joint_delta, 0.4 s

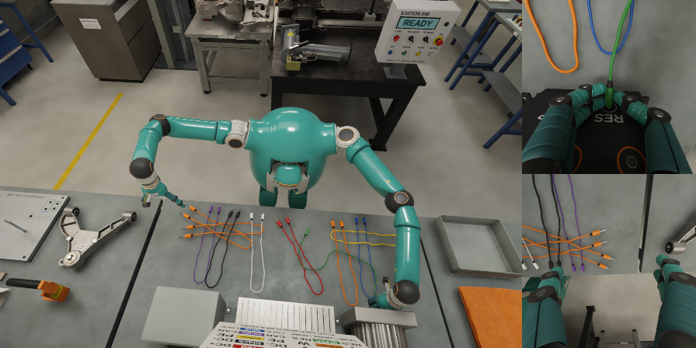R joints 7 102 20 100 -75 104 -74, 343 -502 1083, -1 0 -100, 0 -100 0, 126, tips 0 -75 146, 12 74 147, -12 74 147. L joints 89 53 -88 45 -77 74 98, 628 367 883, 6 -1 -100, 3 100 -1, 9, tips 0 14 145, 12 -12 146, -12 -11 146. Torso joints 473. Base. Camera 824 -68 1972, -60 -5 -80, -8 100 0

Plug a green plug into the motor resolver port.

R500499501500500501500500t500500500i500500500m500500500 L497541497580484463550506t500503500i500497500m500497500 B500500500
